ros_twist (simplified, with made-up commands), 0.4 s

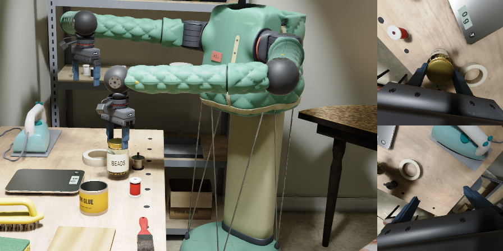R 761 -176 1138, 0 0 -100, 0 -100 0, 110. L 875 134 1003, 0 0 -100, 0 -100 0, 60. Camera 1902 1328 1573, -72 -63 -31, -67 74 4

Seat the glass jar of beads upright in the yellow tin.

right_twist: {linear: {x: -0.001, y: 0.000, z: 0.001}, angular: {x: 0.00, y: 0.00, z: 0.00}}
right_gripper: {position: 0.110}
left_twist: {linear: {x: 0.070, y: 0.049, z: 0.178}, angular: {x: 0.00, y: -0.08, z: -0.01}}
left_gripper: {position: 0.050}
